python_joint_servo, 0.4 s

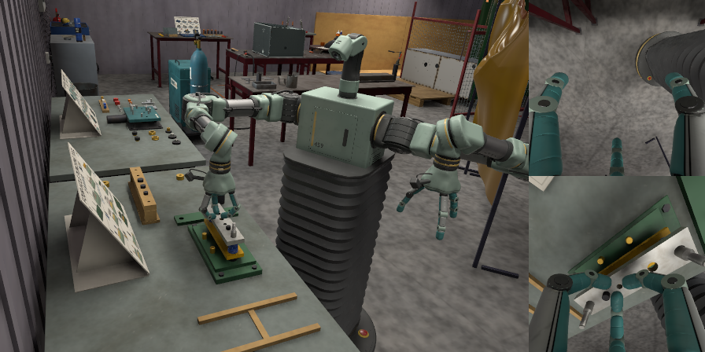R joints 94 28 -94 92 -121 106 37, 534 -127 130, 2 -1 -100, -99 12 -2, 18, tips 0 -17 132, 15 8 133, -15 8 132. L joints 122 86 -98 132 -122 135 -92, 290 404 228, 0 0 -100, 0 -100 0, 142, tips 0 82 147, 71 -41 147, -71 -41 147. Torso joints 380. Base. Camera 1349 572 753, -76 -51 -41, -58 81 7
right.servo_j([1.649, 0.496, -1.647, 1.611, -2.109, 1.841, 0.647])
right.gripper.move(0.018)
right.move_thumb(0.000, -0.017, 0.132)
right.move_index(0.015, 0.008, 0.133)
right.move_middle(-0.015, 0.008, 0.132)
left.servo_j([2.137, 1.506, -1.714, 2.302, -2.131, 2.351, -1.606])
left.gripper.move(0.142)
left.move_thumb(0.000, 0.082, 0.147)
left.move_index(0.071, -0.041, 0.147)
left.move_middle(-0.071, -0.041, 0.147)
torso.move(0.380)
base.move(0.000, 0.000, 0.000)

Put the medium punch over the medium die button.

right.servo_j([1.642, 0.750, -1.648, 1.679, -2.123, 1.849, 0.749])
right.move_thumb(0.000, -0.018, 0.132)
right.move_index(0.014, 0.008, 0.132)
right.move_middle(-0.015, 0.009, 0.133)
left.servo_j([2.137, 1.508, -1.715, 2.299, -2.134, 2.351, -1.611])
